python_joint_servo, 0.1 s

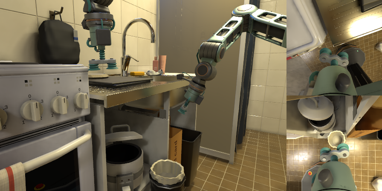R joints 125 33 42 125 42 16 160, 514 -198 362, 43 11 -89, 22 -98 -2, 40. L joints 143 10 28 87 34 -54 135, 594 173 548, 3 -9 -100, -56 -83 6, 40. Torso joints 397. Camera 237 505 562, 56 -81 -18, -82 -57 0
right.servo_j([2.180, 0.580, 0.725, 2.188, 0.731, 0.276, 2.785])
right.gripper.move(0.040)
left.servo_j([2.491, 0.168, 0.488, 1.513, 0.587, -0.936, 2.351])
left.gripper.move(0.040)
torso.move(0.397)

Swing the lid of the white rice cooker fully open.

right.servo_j([2.039, 0.518, 0.729, 2.194, 0.624, 0.562, 2.756])
